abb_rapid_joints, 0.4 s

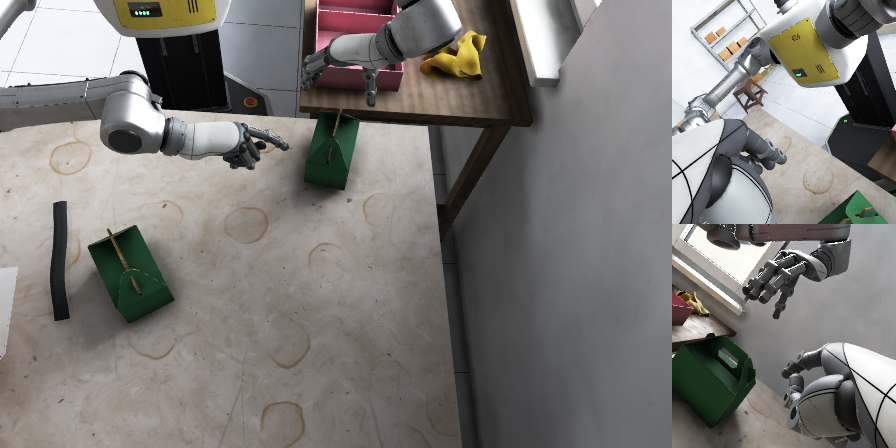R joints 78 43 -65 112 84 -30 6, 592 125 142, 7 47 -88, 13 87 47, 0, tips 27 85 101, 31 118 131, 5 44 71, -11 41 64. L joints 79 81 -49 99 146 -98 -69, 510 309 230, -2 -8 -100, 49 87 -8, 104, tips 9 10 133, 25 -108 136, 7 -112 136, -11 -113 131. Torso joints 449. Base. Camera 1163 76 944, -45 19 -87, 23 97 9
T_ROB_R: MoveAbsJ [77.9,42.6,-64.6,112.0,83.5,-30.4,5.6], vmax, fine, tool0;
T_ROB_R: g_MoveTo 0.0;
T_ROB_R: Set_thumb [27.3,85.4,101.4];
T_ROB_R: Set_index [30.8,118.3,131.2];
T_ROB_R: Set_middle [5.4,43.5,70.8];
T_ROB_R: Set_ring [-10.5,40.8,63.6];
T_ROB_L: MoveAbsJ [79.3,81.0,-48.6,99.0,146.0,-98.2,-68.7], vmax, fine, tool0;
T_ROB_L: g_MoveTo 103.7;
T_ROB_L: Set_thumb [8.8,10.0,133.0];
T_ROB_L: Set_index [24.7,-108.5,136.0];
T_ROB_L: Set_middle [6.5,-112.4,135.6];
T_ROB_L: Set_ring [-11.3,-113.0,131.4];
Set_torso [448.6];
Set_base [0.0,0.0,0.0];

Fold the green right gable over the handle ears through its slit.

Stop;
